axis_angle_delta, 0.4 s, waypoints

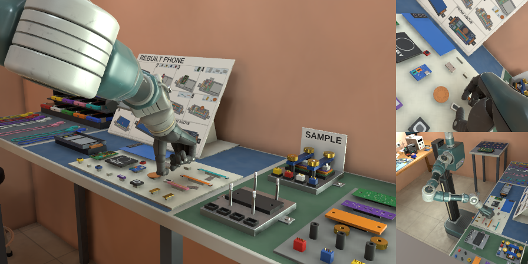R 513 -279 23, 0 0 -100, 97 26 0, 7, tips 17 31 107, 18 63 108, 6 44 74, -10 40 66, -21 39 60. Base. Camera -48 -876 332, 72 65 -25, 68 -74 1

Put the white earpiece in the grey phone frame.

position: -0.2 0.3 -2.1; rotation: 0.14 0.06 0.99 0.8; gripper: 0.7; thumb: 0.0 0.0 0.0; index: -0.1 0.0 0.0; middle: -0.1 0.0 0.0; ring: 0.0 0.0 0.0; little: 0.0 0.0 0.0
base: 0.0 0.0 0.0
